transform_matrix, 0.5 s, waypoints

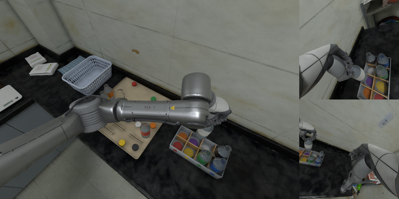R 631 -152 1206, 0 0 -100, 100 0 0, 104, tips 9 -10 133, 25 112 135, 7 113 135, -11 113 131. L 782 140 987, 0 -1 -100, -92 40 0, 18, tips 16 -32 134, 25 -66 135, 6 -67 135, -11 -46 60. Base. Camera 451 71 1470, 33 50 -80, 81 -58 -3
right matrix: 0.000 1.000 -0.002 0.631 1.000 0.000 -0.002 -0.152 -0.002 -0.002 -1.000 1.206; gripper: 0.104; thumb: 0.009 -0.010 0.133; index: 0.025 0.112 0.135; middle: 0.007 0.113 0.135; ring: -0.011 0.113 0.131
left matrix: -0.398 -0.917 -0.003 0.782 -0.917 0.398 -0.009 0.140 0.009 -0.001 -1.000 0.987; gripper: 0.018; thumb: 0.016 -0.032 0.134; index: 0.025 -0.066 0.135; middle: 0.006 -0.067 0.135; ring: -0.011 -0.046 0.060
base: 0.000 0.000 0.000

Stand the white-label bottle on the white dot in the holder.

right matrix: -0.001 1.000 -0.002 0.631 1.000 0.001 0.000 -0.153 0.000 -0.002 -1.000 1.206
left matrix: -0.418 -0.908 0.003 0.789 -0.908 0.418 -0.009 0.081 0.007 -0.006 -1.000 0.975; gripper: 0.003; thumb: 0.016 -0.056 0.125; index: 0.023 -0.054 0.131; middle: 0.006 -0.054 0.129; ring: -0.011 -0.045 0.061
